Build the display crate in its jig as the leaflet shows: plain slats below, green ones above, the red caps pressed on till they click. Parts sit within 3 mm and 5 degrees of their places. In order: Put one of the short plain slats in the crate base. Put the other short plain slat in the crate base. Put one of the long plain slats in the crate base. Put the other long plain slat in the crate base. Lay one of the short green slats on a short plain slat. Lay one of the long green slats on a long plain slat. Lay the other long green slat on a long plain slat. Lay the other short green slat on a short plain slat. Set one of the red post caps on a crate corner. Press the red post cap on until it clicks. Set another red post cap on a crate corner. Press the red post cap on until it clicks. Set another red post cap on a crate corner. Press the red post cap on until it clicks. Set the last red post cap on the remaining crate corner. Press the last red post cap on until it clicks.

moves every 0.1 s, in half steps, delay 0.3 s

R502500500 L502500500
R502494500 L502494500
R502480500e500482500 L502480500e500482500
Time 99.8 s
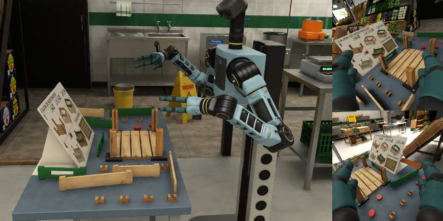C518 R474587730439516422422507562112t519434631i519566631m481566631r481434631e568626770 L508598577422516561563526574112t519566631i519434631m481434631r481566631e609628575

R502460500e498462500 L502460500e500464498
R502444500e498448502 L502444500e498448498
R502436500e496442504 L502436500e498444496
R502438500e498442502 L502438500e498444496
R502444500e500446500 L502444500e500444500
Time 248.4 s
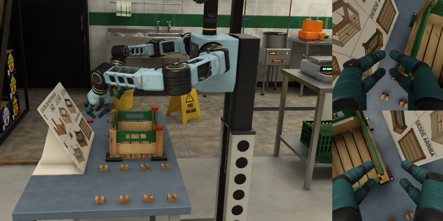C518 R434615673483584449405501532045t519470631i519531631m481531631r481469631e491572762 L430616605477583550590500543006t519511631i519489631m481489631r481511631e510565540

R429582586500540502500
R429584586500540502500
R429586586500540502500
R430586584502540502500
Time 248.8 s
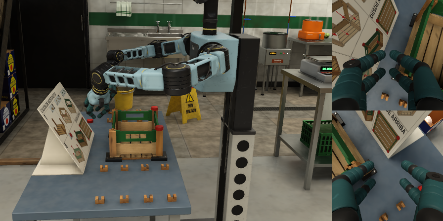C518 R420625688473585454415501552045t519470631i519531631m481531631r481469631e493575764 L430616605477583550590500543006t519511631i519489631m481489631r481511631e510565540

R434584581502538502500
R437578575502536502500
R450564560500530502500
R464546544500522502500
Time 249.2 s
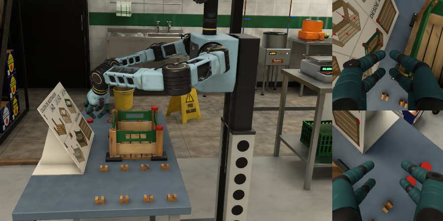C518 R408639702464585461428501570045t519470631i519531631m481531631r481469631e493579762 L430616605477583550590500543006t519511631i519489631m481489631r481511631e510565540

R481526526
R493512511502506502500
hold
hold
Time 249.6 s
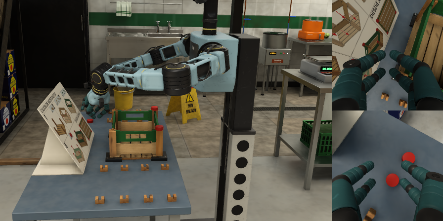C518 R400649712458585467440501580045t519470631i519531631m481531631r481469631e491582759 L430616605477584550590500543006t519511631i519489631m481489631r481511631e510565540

hold
hold
hold
R502498498
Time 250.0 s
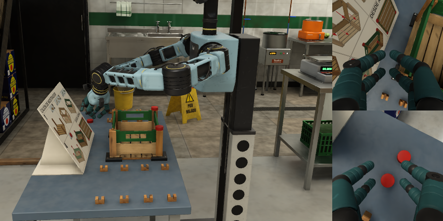C518 R399650713457585469442500581045t519470631i519531631m481531631r481469631e491582758 L430616605477583550590500543006t519511631i519489631m481489631r481511631e510565540

hold
R502498498
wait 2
R502508500
R502520500
R502536500
R502546500i500499500r500501500
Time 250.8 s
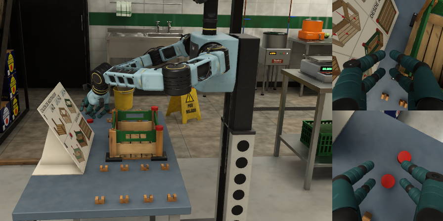C518 R399650713457585469442500581045t519470631i519531631m481531631r481469631e491582758 L430616605477583550590500543006t519511631i519489631m481489631r481511631e510565540

R504542498t500507499i500489498m500489498r500511498
R504532500t500503500i500496500m500497500r500504500
R504518500t500511498i500484496m500484496r500516496
Rt500499501i500502501m500502501r500498501
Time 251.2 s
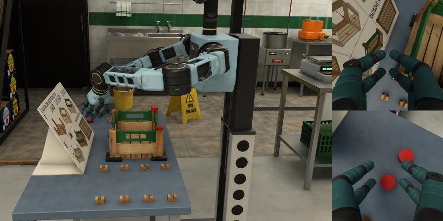C518 R399656713457585469441500581044t519470631i519530631m481530631r481469631e490585756 L430616605477583550590500543006t519511631i519489631m481489631r481511631e510565540

hold
Rt500502501i500501502m500502501r500498501
Rt500509498i500489497m500488497r500512497
Rt500521493i500470488m500471489r500529489
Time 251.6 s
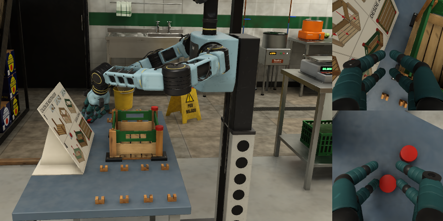C518 R399659713457585469441500581029t519476631i519521630m481524630r481476631e490586755 L430616605477583550590500543006t519511631i519489631m481489631r481511631e510565540

Rt500528486i500458475m500457476r500543476
Rt500519490i500470482m500462479r500538479
R502498500t500488505i500518508m500499501r500501501
Rt500487506i500520508m500499501r500501501
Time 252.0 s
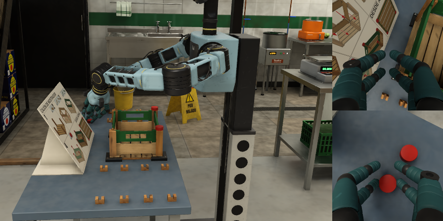C518 R399660713457585469442500581004t519488628i519508626m481522630r481478631e490586755 L430616605477583550590500543006t519511631i519489631m481489631r481511631e510565540

Rt500487505r500502501
Rt500494502m500497500
Rm500496500r500504500
Rm500495499r500505499
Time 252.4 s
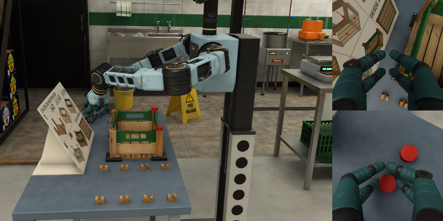C518 R399660713457585469442500581016t519482630i519514629m481523632r481477632e490586755 L430616605477583550590500543006t519511631i519489631m481489631r481511631e510565540

R504486498
R506460495500498500500t500501500i500499500m500494499r500506499
R514428484500494500500
R527402469500486500500m500493498r500506498
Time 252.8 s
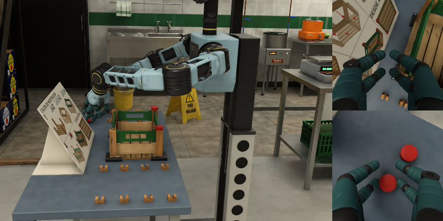C518 R399659713457585469442500581026t519479631i519521631m481523632r481477632e490586755 L430616605477583550590500543006t519511631i519489631m481489631r481511631e510565540

R542388455500480500500r500507498
R549380447500474500500m500492498
R556386438500472500500m500492498r500508498
R561396431500470500500r500508497e504462518
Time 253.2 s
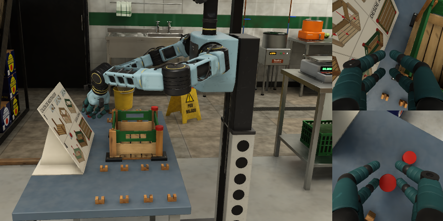C518 R402646709459585467437500578024t519480631i519520631m481523632r481477632e492581760 L430616605477583550590500543006t519511631i519489631m481489631r481511631e510565540

R568416422500470498500m500491497
R577434413500470498500i500501500r500509497
R585454407498470498500m500490497
R590468398498470498500r500510497
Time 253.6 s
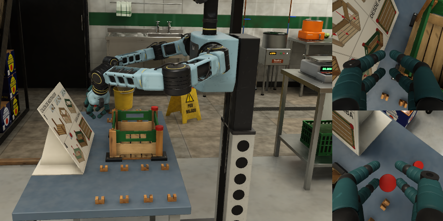C518 R412629698464585461426499567024t519480631i519520631m481523632r481477631e494574764 L430616605477583550590500543006t519511631i519489631m481489631r481511631e510565540

R595476393498470498500m500490497
R597476391500470498500r500511497
R588484402500474500500m500489497
R570498420500478500500
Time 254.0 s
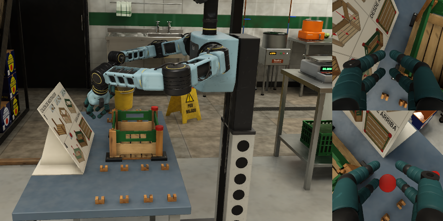C518 R426623682471585455416500554025t519480631i519521631m481522631r481477631e493574764 L430616605477583550590500543006t519511631i519489631m481489631r481511631e510565540

R549508447r500512497
R527508471498492498500m500488497
hold
Rm500488496r500513496
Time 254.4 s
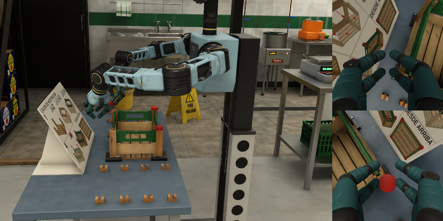C518 R438622668477585453410499543025t519480631i519521631m481522631r481477631e490575761 L430616605477583550590500543006t519511631i519489631m481489631r481511631e510565540

R504500500500498500500m500487496
hold
Rr500514496
R502498502m500487496
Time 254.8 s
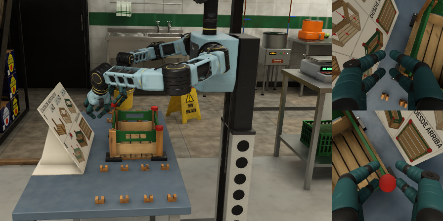C518 R439622667478585452409500542025t519480631i519521631m481522631r481477631e490576760 L430616605477583550590500543006t519511631i519489631m481489631r481511631e510565540

Rm500486496r500515496
R502502502
R502508502m500486495
R502514502m500485495r500515495
R502518500r500516495
R502518500
